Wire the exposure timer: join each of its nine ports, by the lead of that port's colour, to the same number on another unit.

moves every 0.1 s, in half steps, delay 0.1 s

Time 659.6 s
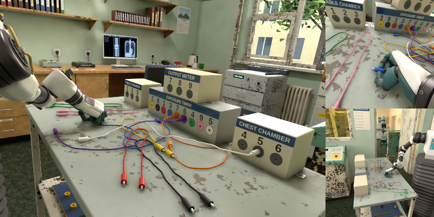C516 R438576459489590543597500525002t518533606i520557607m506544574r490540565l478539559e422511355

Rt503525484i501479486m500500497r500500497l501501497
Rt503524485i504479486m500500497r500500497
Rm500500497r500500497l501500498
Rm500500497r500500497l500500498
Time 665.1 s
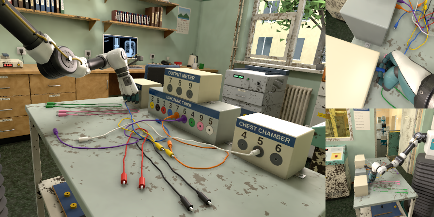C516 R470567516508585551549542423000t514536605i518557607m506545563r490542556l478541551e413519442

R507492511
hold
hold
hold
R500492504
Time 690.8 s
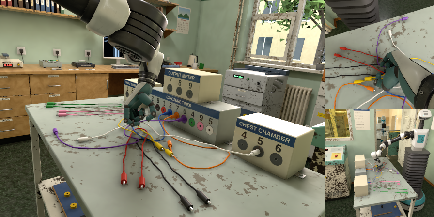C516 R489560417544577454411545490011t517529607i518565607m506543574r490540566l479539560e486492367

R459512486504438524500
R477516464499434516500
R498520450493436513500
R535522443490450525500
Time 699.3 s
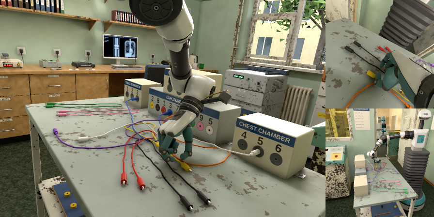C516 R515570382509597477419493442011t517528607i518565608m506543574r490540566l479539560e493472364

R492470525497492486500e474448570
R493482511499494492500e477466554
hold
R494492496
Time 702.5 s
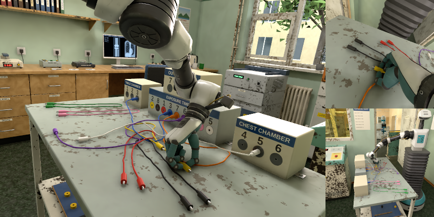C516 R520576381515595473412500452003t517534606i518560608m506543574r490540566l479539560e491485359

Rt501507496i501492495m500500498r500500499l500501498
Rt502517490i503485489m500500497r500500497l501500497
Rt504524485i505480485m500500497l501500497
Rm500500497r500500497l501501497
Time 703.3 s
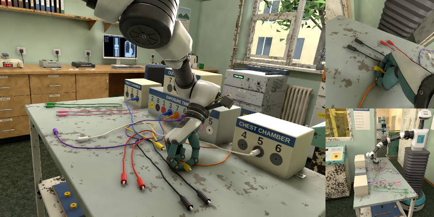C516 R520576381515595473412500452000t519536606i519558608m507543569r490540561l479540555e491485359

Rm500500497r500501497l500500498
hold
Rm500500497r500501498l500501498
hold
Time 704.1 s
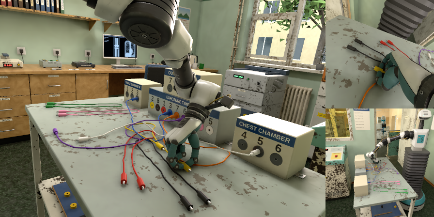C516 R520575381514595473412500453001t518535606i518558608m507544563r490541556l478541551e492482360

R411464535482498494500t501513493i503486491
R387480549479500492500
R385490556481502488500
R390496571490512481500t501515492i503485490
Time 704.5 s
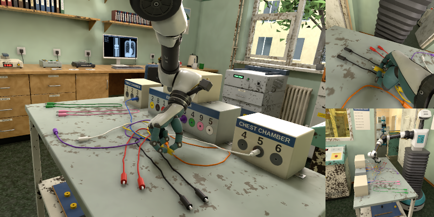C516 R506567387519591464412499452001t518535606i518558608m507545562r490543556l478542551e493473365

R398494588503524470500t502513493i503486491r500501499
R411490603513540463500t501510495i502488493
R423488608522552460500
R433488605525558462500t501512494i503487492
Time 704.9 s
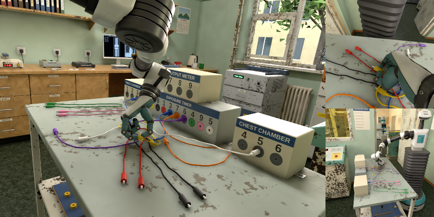C516 R488567401528587459408511462001t518535606i518557608m507545562r490543556l478542551e489488364

R440488597527564462500t501515492i503485490
R449490586525564468500t502517490i504483488
R456490574522566472500t502520488i505481486
R460490565520566474500t503522486i505479484
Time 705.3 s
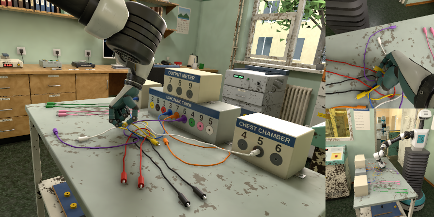C516 R475565423535585460409541509001t518535606i519557608m507545562r490543555l478542551e485495366

R465488557518564475500t503523484i506478482
R470488550516562477500
R472486544514562477500
R477486536512564479500
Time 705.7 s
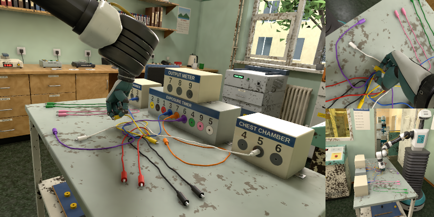C516 R468563435531585457428551547001t519535606i518557608m507545562r490543555l478542551e481500368

R479484532512564481500
R483484529511564483500
R486482527511564483500
R488484525511566483500t502522485
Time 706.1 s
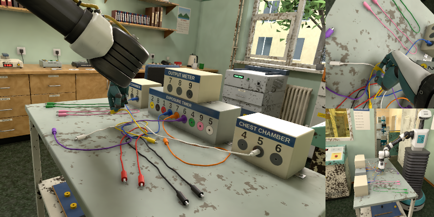C516 R463560443521585452468553579001t519536606i518557608m507545562r490543555l478542551e476507369

R488484523511568485500t501521486i505479483
R490484523513570487500t502522485i506477482
R492484523517572487500t501520487i505479484
R494486522517572487500t502521486
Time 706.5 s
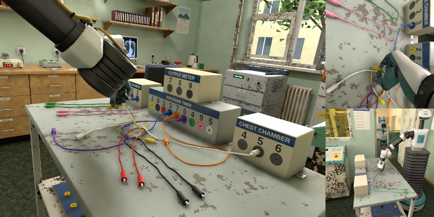C516 R461558447509587451507548587001t519536606i518557608m507545562r490543555l478542551e470513371

R494486520517574489500t502520487
R494488520519574490500t502522485i506477482
R494490520521574490500t501520487i505479484
R492494517521572492500t502522485i506478482
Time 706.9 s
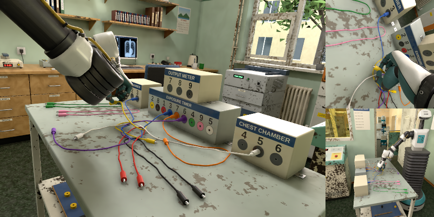C516 R459556452493592462554536577001t519536606i518557608m507545562r490543555l478542551e462518373

R493496515523572492500t502520487i505479484
R491496513525572492500t501518489i504481486
R491496513527572492500t500513492i503484489m500500499r500501499l500500499
R489496513529570492500t500509495i503488492
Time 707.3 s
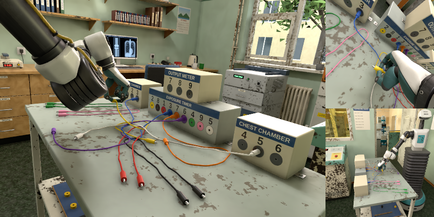C516 R458555457484598486589520540001t518536606i519557608m507545562r490543555l478542551e453523376

R487496513529570490500
R485496511531568491500r500499500
R485496511535570489500t501511495m500500501l501500501
R485496509533564487500t501512494i503487491
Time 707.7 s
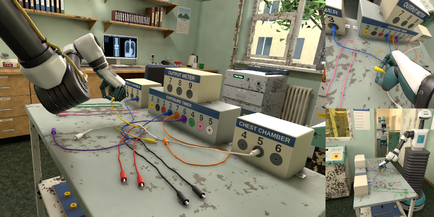C516 R456555461488599510599512502002t517535606i518557608m507545562r490544555l478542550e442527378

R485496509529556486500r500500501
R487496507521542488500
R492496505515532491500
R494496501508520495500
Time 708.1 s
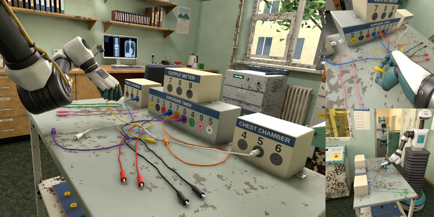C516 R454555464507594534591507460002t517535606i518557608m507545563r490543556l478542551e431529381

hold
R498496498502502498500
hold
hold
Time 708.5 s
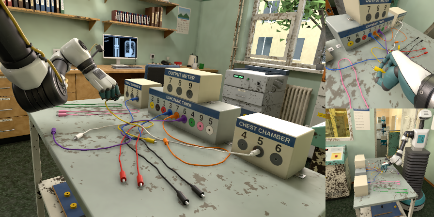C516 R454555465513592536588507452002t517535606i518557608m507545563r490543556l478542551e429529382

hold
hold
R500498498
R502500498
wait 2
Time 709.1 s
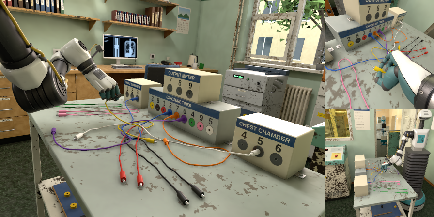C516 R454555465513592537588506452002t517535606i518557608m507545563r490543556l478542551e429529382

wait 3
B501500500
B504501498
R498496498 B509504495
B514506492
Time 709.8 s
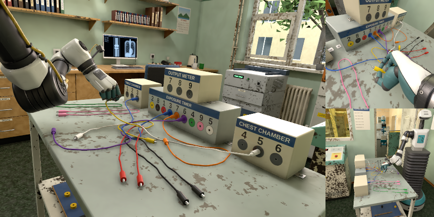C516 R454555465513592537588507452002t517535606i518557608m507545563r490543556l478542551e429529382

B520508489
B525510486
B530513483
B535514480
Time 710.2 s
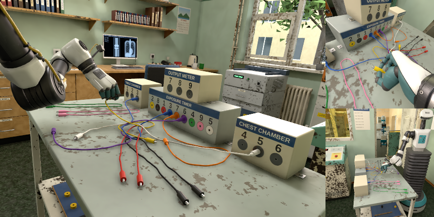C516 R453555468514592536586507450002t517535606i518557608m507545563r490543556l478542551e425529386

B539516477
Rt502511495 B543517475
B546518474
B549519473
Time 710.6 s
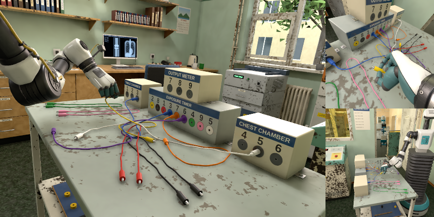C516 R451555475516592536583507445002t517535606i518557608m507545563r490543556l478542551e418529396

B551520471
B553521470
B554521469
B555522468
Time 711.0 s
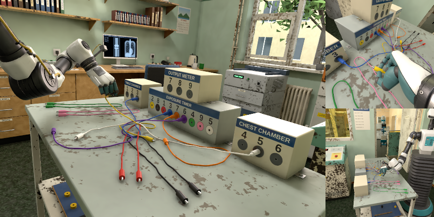C516 R449555486519592534578507438002t517534606i518557608m507545563r490543556l478542551e410529409

B554521469
B554521469
B553520470
B551520471
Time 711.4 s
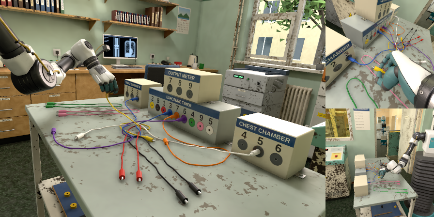C516 R448555497522592532572506431002t517534606i518557608m507545563r490543556l478542551e402529424

B548519473
B545518474
B542517476
B538515478
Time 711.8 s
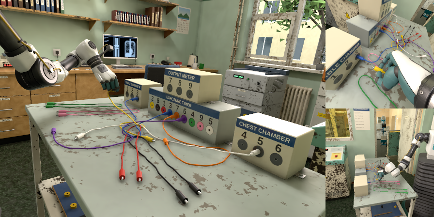C516 R448555508525592530566506425002t517534606i518557608m507545563r490543556l478542551e397529438

B533513481
B529512483
B524510487
B518508490
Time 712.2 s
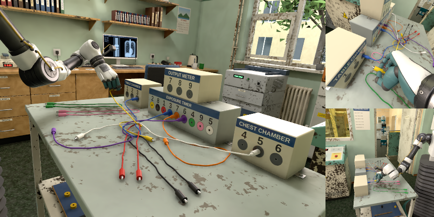C516 R449555515526592528562506422002t517534606i518557608m507545563r490543556l478542551e394529447

B512505493
B507503495
hold
hold
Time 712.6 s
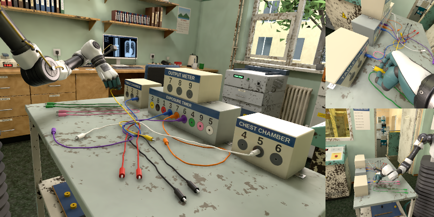C516 R449555517527592528560506420002t517534606i519557608m507545563r490543556l478542551e392529452

hold
hold
hold
hold
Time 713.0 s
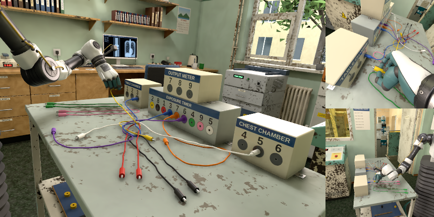C516 R449555517527592528560507420002t517534606i519557608m507545563r490543556l478542551e392529452

R498496498
hold
hold
R507510507
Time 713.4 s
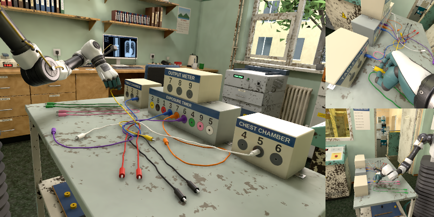C516 R449555517527592528560506420002t517534606i519557608m507545563r490543556l478542551e392529452

R517524515500498500500
R528542520
R535550519t503513494i503486490
R531546515t503514493i504485489
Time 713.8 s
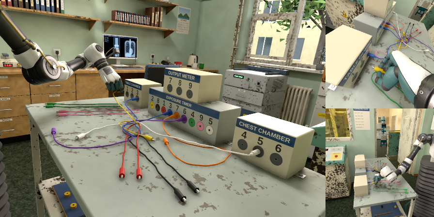C516 R453560520527592528561506421002t517534606i519557608m507545563r490543556l478542551e393528454

R521532508t503517491i504483487
R510514503t503519490i505481486
Rt503520489i505480485
Rt503518490i505482486
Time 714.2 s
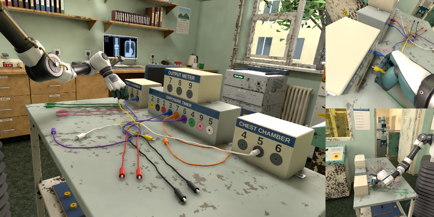C516 R458568522527592528561506421002t518535606i518557608m507545563r490543556l478542551e393526457

Rt502514493i504485489m500500499r500501499l500500499
Rt502510496i503488492
Rr500500499
R502496498
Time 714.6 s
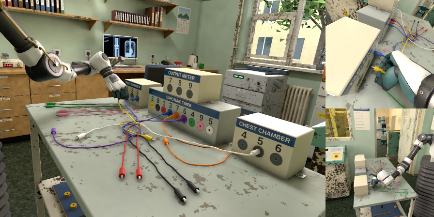C516 R458568522527592528561506421002t518535606i518557608m507545562r490544555l478542550e393526457

R506496501500498500500
R512494501500496500500
R512494503500494500500
R512494503
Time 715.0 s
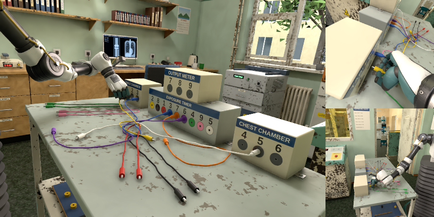C516 R459568522526592528562506422002t518534606i518557608m507545562r490543555l478542550e394525457

R510496505
R506494504
R502492504
R502490504t502513494i503486490m500500501r499500501l500500501
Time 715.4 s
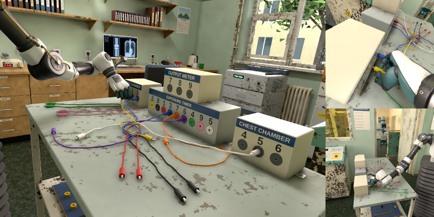C516 R461568523526592528563506423002t518534606i518557608m507545562r490543555l478542550e395524458

R502488504t502515492i504484488
R504490504t502518490i504482486
R504492504t503520488i505480484
R503490506500506500500t503522486i505478482
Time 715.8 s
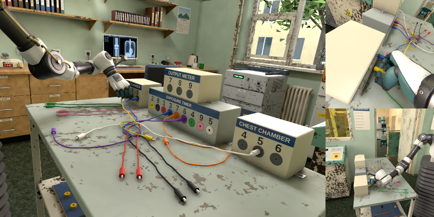C516 R462567524526592528563506423002t518535606i518557608m507545562r489543556l478542551e395524459

R505490508500516500500t504523485i506477481
R509490513500518500500
R513490513500514498500t504523486
R515490513502508498500
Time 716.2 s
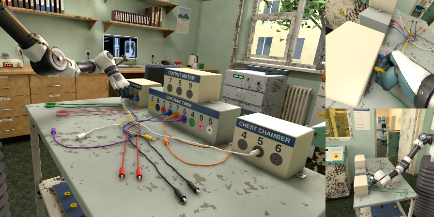C516 R462567525527593525556506417001t517535606i518557608m507545563r489543556l478542551e395521463

R513490511
R511490511
hold
Rt506523485i506477483
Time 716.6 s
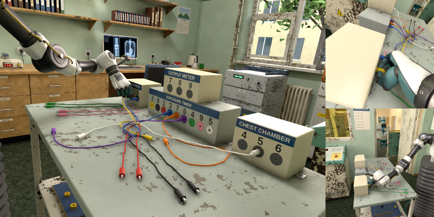C516 R463566525528593525554506416001t515535606i518558608m507545563r489543556l478542551e395519466

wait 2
R502492502
R494494497
R492494497
hold
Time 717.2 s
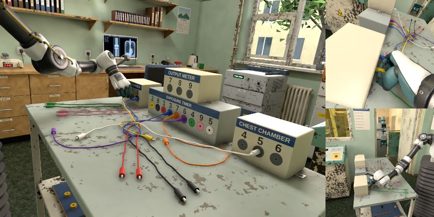C516 R463566525529592526554507416001t515535606i518557608m507545563r489543556l478542551e395520465

R494494497
hold
hold
hold
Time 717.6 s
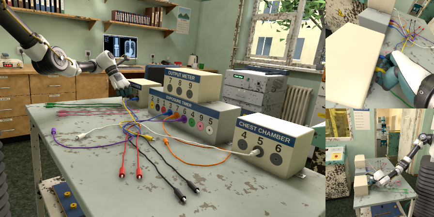C516 R463566525528592526554507416001t516535606i518557608m507545563r489543556l478542551e395520464

hold
Rt504523483
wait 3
Rt502514492i503486492
Rt500501499i500498499
Rt500498500i500502500
Rt500496500i500504500
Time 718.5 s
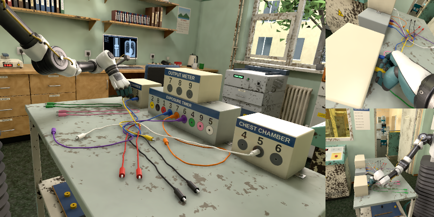C516 R463566525528592526554507416002t516535606i518558609m507545563r489543556l478542551e395520464

Rt500492501i499508499m500499502r500499502l500499501
Rt501494501i499507499m500498506r500498503l500499502
Rt501497500m500498507r500498507l501498505
Ri500500499m500499507r500500504l501499503
